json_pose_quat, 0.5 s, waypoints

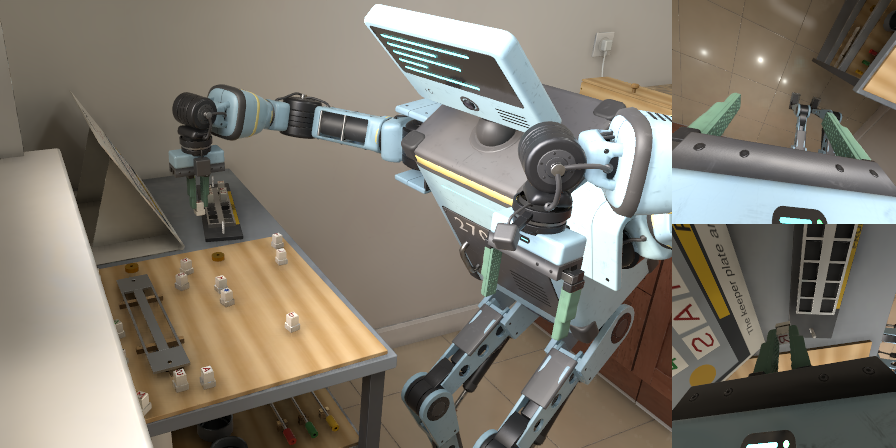R 514 -506 85, 2 0 -100, -100 9 -2, 15. L 420 323 229, 0 0 -100, 0 -100 0, 110. Base. Camera 1058 786 697, -52 -73 -43, -82 57 3
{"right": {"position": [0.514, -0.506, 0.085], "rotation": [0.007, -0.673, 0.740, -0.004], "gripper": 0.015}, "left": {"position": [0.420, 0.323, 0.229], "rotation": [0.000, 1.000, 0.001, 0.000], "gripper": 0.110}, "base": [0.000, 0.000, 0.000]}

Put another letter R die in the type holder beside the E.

{"right": {"position": [0.446, -0.598, 0.078], "rotation": [0.006, -0.578, 0.816, -0.001], "gripper": 0.000}, "left": {"position": [0.421, 0.323, 0.229]}}
